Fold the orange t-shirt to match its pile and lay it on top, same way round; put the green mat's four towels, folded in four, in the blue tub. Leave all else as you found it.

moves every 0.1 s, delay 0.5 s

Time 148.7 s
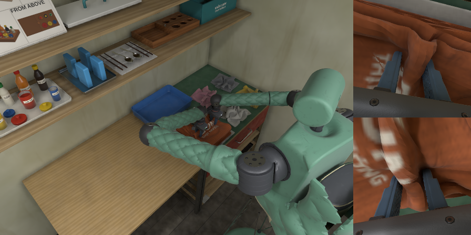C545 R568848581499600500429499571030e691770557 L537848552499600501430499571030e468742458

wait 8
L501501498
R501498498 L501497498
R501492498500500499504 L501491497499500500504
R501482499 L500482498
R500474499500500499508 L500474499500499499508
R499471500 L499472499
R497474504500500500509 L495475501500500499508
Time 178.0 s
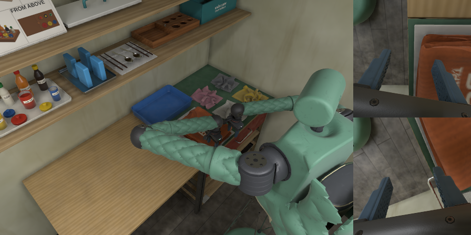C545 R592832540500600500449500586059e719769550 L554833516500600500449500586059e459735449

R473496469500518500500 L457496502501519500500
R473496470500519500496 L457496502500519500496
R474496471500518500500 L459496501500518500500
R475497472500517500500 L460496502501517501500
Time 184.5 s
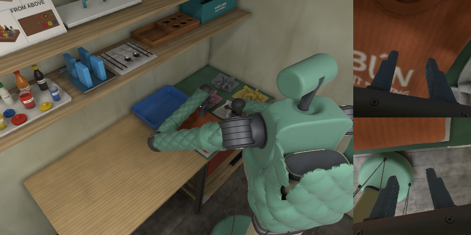C545 R601830554500600500563500578040e725795540 L555830592500600499563501578040e475788495

hold
hold
hold
hold
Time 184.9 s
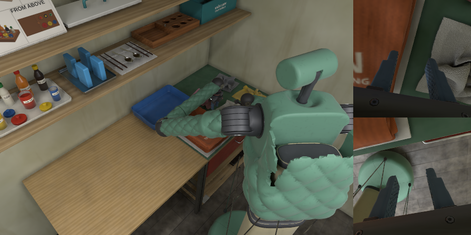C545 R615829562500600500570500571040e736795537 L572829604500600499570501571040e482788516

hold
hold
hold
hold
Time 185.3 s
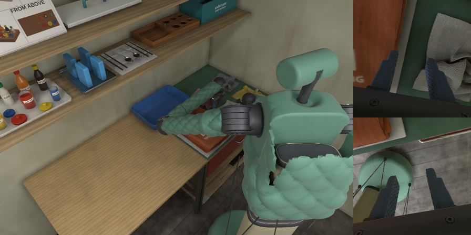C545 R615829562500600500570500571040e736795537 L573829605500600499570500571040e483788517

R501499509 L501499508
R501501522 L502500519
R501505536 L504504532
R500509543 L504509539
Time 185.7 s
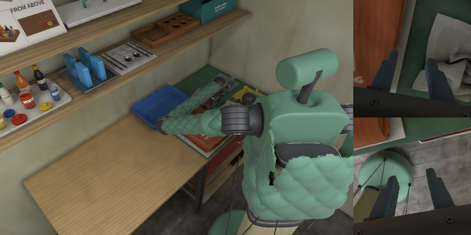C545 R615829563500600500570500571040e737795537 L573829605500600499570501571040e484788517

R499512538 L503512535501500500500
R499515525 L500515524
R499520513 L499520513
R499523505 L499523506
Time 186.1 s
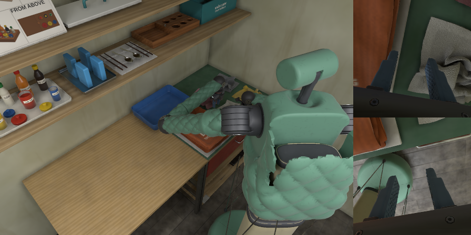C545 R615830569500600500570500571040e736794538 L573830610500600499570501571040e485788520

R500521500 L500520502
R500515499 L501515501
R501508500 L501508501
hold
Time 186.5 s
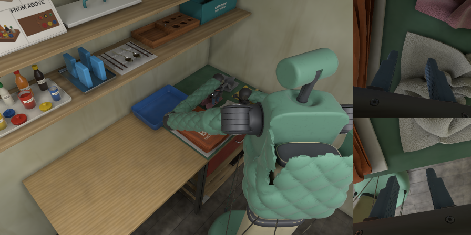C545 R615837584500600499570500571040e733792541 L574837624500600499570500571040e493788527

hold
hold
hold
hold
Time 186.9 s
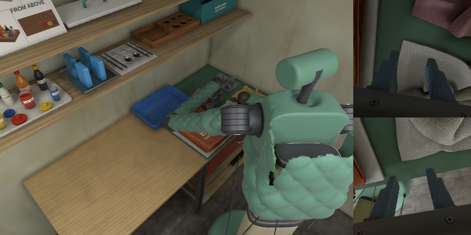C545 R614845585500600500570500571040e732795539 L574846626500600500570500571040e495791526

hold
L500498499
hold
R500498499
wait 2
R501503500 L502502499
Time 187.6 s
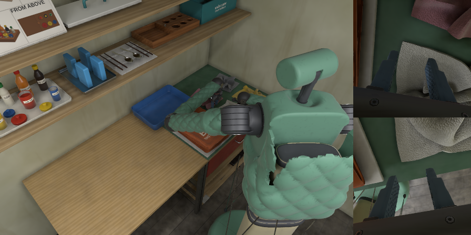C545 R614845585500600500570500571040e732795539 L574845626500600500570500571040e495791526

R500509502 L504507499
R500514504 L505514499
R500517506 L506517500
R499519507501500501500 L507519500
R499520506e493503501 L507519499
